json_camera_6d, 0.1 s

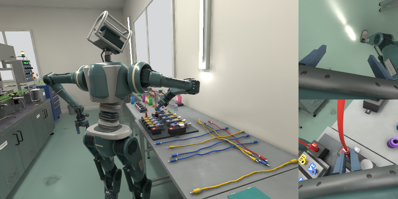R 67 81 1385, -55 68 49, 47 -23 85, 12. L -544 282 1337, 7 97 22, 88 4 -47, 110. Base. Camera 1332, -6 -97 -22
{"right": {"position": [0.067, 0.081, 1.385], "rotation": [-0.688, -0.700, 0.191, 0.469, -0.228, 0.853], "gripper": 0.012}, "left": {"position": [-0.544, 0.282, 1.337], "rotation": [0.462, -0.224, 0.858, 0.884, 0.039, -0.466], "gripper": 0.110}, "base": [0.000, 0.000, 0.000]}

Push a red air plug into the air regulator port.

{"right": {"position": [0.068, 0.085, 1.386], "rotation": [-0.690, -0.698, 0.193, 0.470, -0.229, 0.852], "gripper": 0.000}, "left": {"position": [-0.544, 0.282, 1.337], "rotation": [0.462, -0.224, 0.858, 0.884, 0.039, -0.466], "gripper": 0.110}, "base": [0.000, 0.000, 0.000]}
